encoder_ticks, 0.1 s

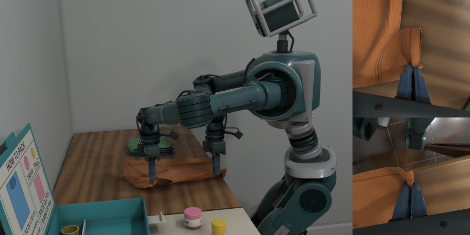R joints 79 -7 -102 104 -102 79 -91, 244 119 26, -3 5 -100, -41 91 6, 4. L joints 90 58 -105 107 85 -76 74, 432 278 53, -1 2 -100, -42 91 2, 3. Torso joints 366. Base. Camera -26 1484 579, 28 -93 -24, -96 -28 -3
2952,1968,882,3232,882,2942,1009,4,3077,2710,848,3267,3021,1178,2892,3,366,0,0,2048

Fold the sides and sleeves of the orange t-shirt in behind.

2949,1986,888,3242,884,2930,998,0,3089,2690,856,3261,3030,1151,2905,6,366,0,0,2048
